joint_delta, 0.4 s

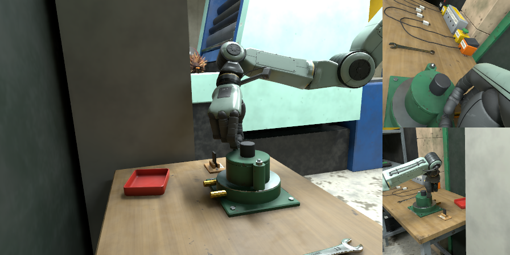R joints 9 34 71 36 -93 -59, 697 36 916, -9 6 -99, 53 85 0, 1, tips 23 41 128, 25 68 130, 8 54 76, -14 51 67. Torso joints 693. Camera 896 643 1110, -14 -97 -21, -99 15 -5

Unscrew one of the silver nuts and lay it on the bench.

R474398668371612819503t499498500i500501500m500500500r500500500
